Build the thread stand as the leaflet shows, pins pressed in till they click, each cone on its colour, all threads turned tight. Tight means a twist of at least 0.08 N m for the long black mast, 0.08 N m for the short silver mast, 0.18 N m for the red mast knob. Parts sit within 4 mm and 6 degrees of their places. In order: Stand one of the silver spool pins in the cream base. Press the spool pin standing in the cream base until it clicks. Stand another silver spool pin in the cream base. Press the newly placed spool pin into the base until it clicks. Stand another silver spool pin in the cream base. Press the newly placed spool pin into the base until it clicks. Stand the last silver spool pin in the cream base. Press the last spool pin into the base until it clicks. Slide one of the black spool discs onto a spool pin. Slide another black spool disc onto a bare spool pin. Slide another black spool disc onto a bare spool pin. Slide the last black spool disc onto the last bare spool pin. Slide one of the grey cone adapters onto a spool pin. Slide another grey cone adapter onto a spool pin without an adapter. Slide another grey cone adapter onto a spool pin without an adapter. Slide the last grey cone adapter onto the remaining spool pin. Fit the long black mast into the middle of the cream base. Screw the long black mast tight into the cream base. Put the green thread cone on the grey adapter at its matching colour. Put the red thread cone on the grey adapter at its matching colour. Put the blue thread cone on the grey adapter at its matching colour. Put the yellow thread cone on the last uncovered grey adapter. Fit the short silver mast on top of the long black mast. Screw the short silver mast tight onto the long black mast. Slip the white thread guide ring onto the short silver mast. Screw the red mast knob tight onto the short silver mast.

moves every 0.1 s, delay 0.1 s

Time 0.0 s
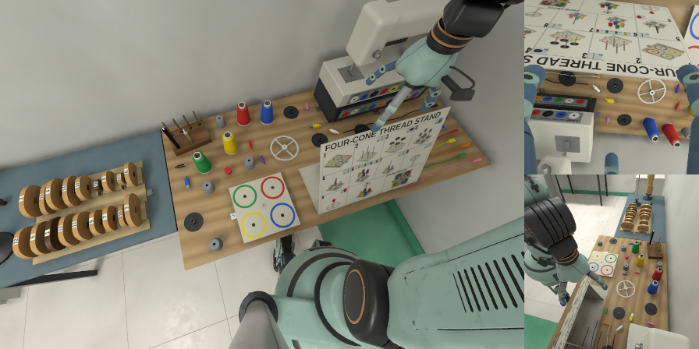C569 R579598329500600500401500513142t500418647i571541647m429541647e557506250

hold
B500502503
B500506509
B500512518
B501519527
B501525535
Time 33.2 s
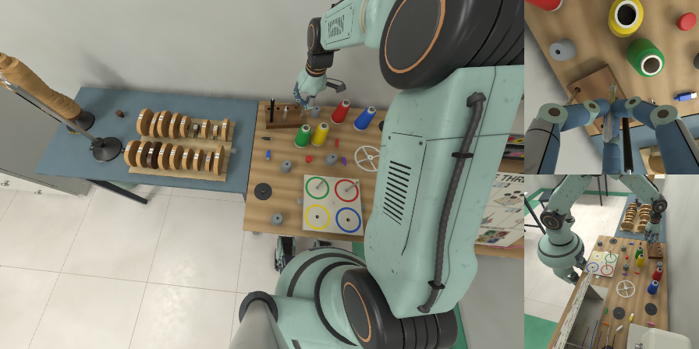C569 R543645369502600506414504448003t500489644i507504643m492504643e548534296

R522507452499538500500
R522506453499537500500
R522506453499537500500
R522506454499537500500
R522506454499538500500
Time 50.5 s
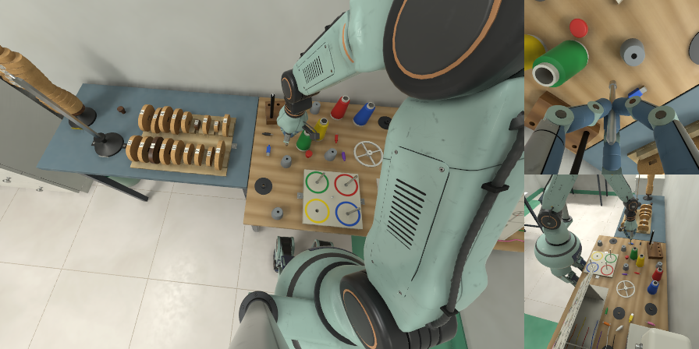C569 R525653341501600508402503481002t500491646i508505646m492505646e541523284

R486504443499502500500
R486506445499502500500
R486508447499502500500i483489488m518489488
R488510451499502500500
R491509462
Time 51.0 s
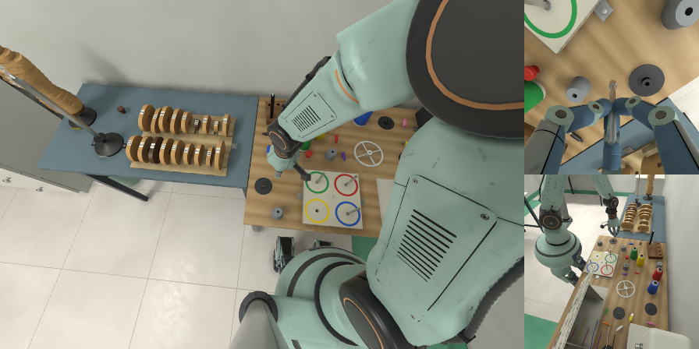C569 R516656308502600508401503485002t500491646i508505646m492505646e536516271

R493506475499501501500
R496504487
R499502496
hold
hold
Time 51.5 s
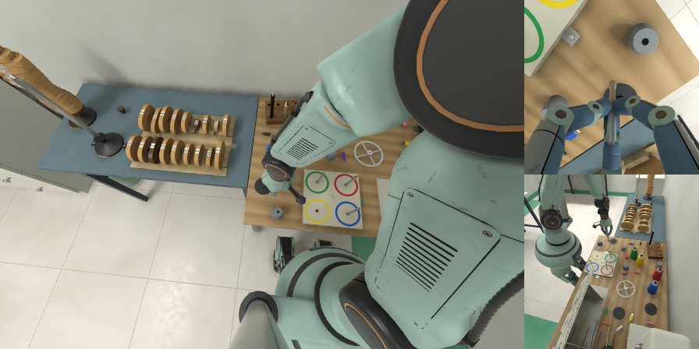C569 R513659298501600507401502486002t500491646i508505646m492505646e534516270

hold
B499497500
B499492500
R501499499 B499485500
B499480500
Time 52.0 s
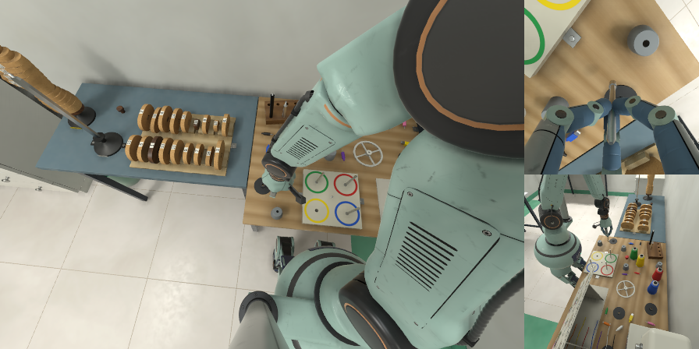C569 R513659299502600507401502486002t500491646i508505646m492505646e536516270

B498475500
B497471500
B497467501
B497466501
B497464500
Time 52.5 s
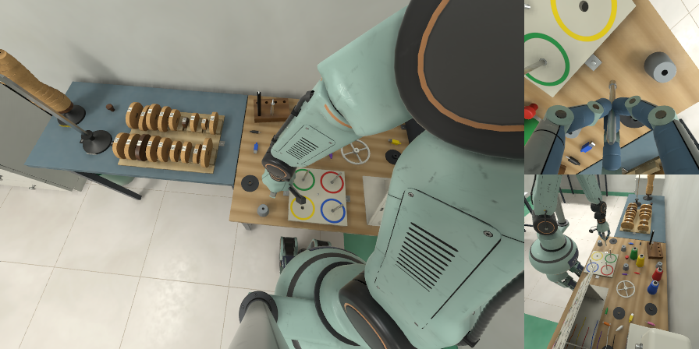C569 R513659298501600507401502486002t500491646i508505646m492505646e534516270

B497464500
B497466500
B497467500
B497470500
B498474500
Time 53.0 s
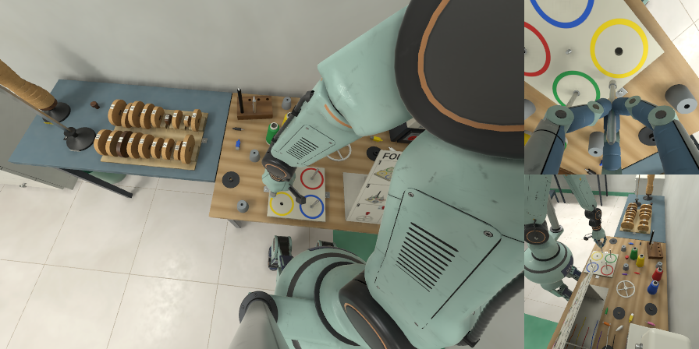C569 R513659298501600507401502486002t500491646i508505646m492505646e534516270

B499479500
B499484500
B499490501
hold
hold
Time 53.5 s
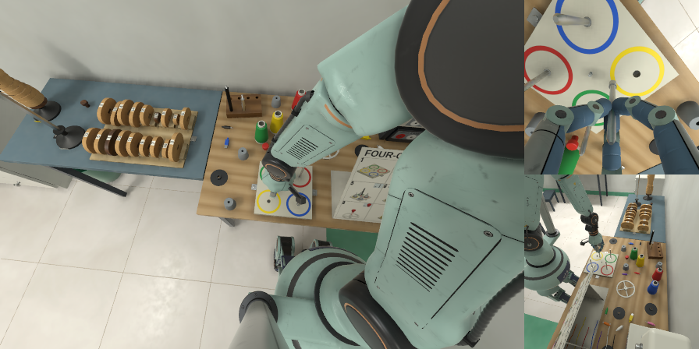C569 R513659298501600507401502486002t500491646i508505646m492505646e534516270

hold
hold
hold
R495501491
R488502483
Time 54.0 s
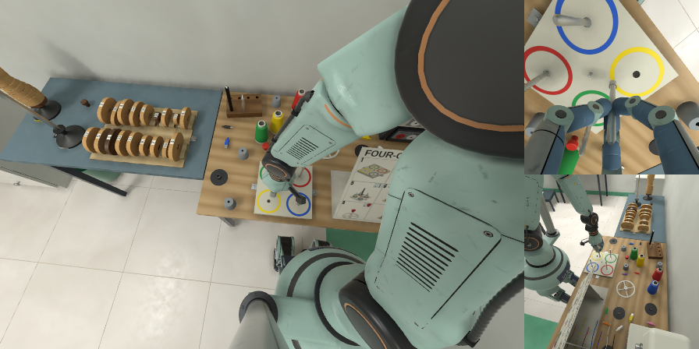C569 R513659298501600507401502486002t500491646i508505646m492505646e534516270

R487502481
R489502484500501500500
R494501491
hold
hold
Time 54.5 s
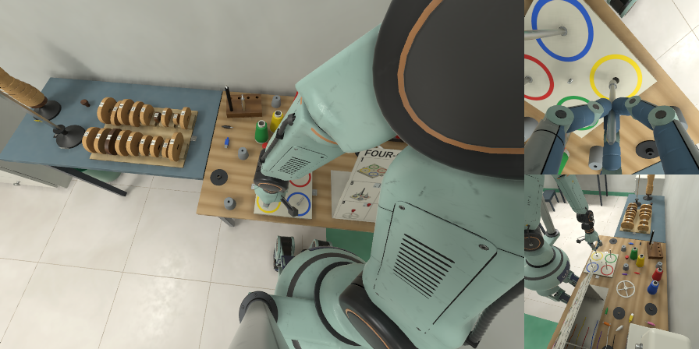C569 R508660291502600507401503487002t500491646i508505646m492505646e530515268

R500501500
R499502500
R498504500
R497505500
R497505500
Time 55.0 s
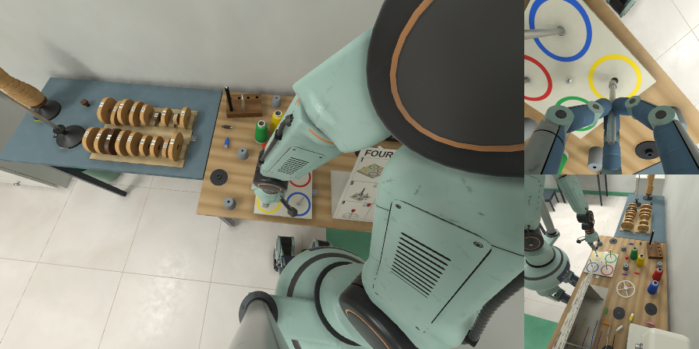C569 R507660291502600507401502487002t500491646i508505646m492505646e530516269

R498505500
R499505500
R500506500
R501506500
R500505500
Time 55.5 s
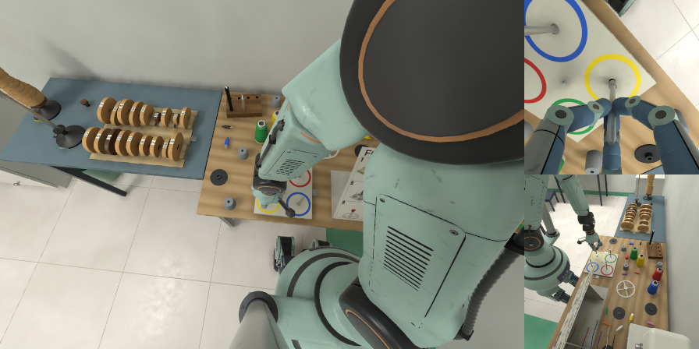C569 R506664291502600507401502487002t500491646i508505646m492505646e527518272

R500505500
R500505500
R500506500
R500505500
hold
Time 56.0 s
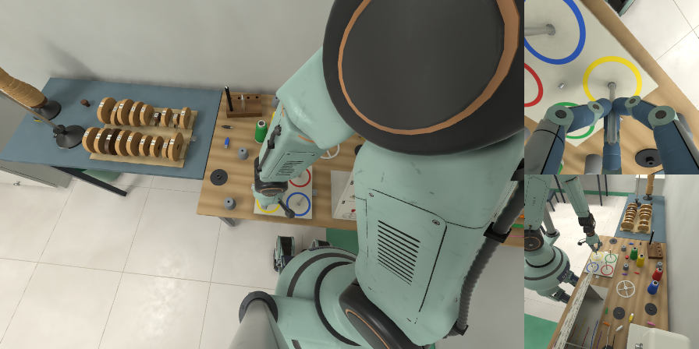C569 R506666291501600507401502486002t500492646i508505646m493505646e525520274

hold
hold
R501500502
R503499502t500510495i488492492m513492491
Rt500503499i496497498m505497498
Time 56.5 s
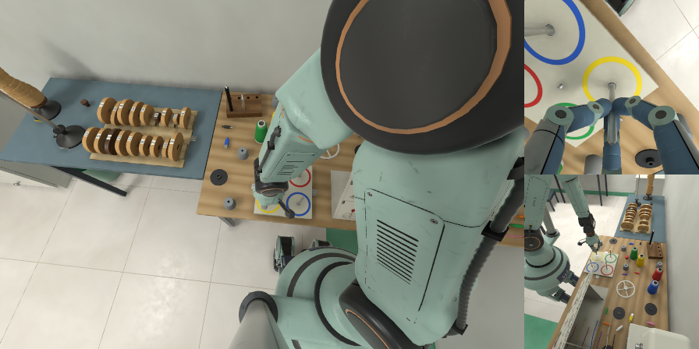C569 R507666291501600507401502487002t500491646i508505646m492505646e526520274

R501500501t500499500i501500500m499500500
Rt500497500i502502500m497502500
Rt500497499i503502499
Ri502501500m498501500
hold
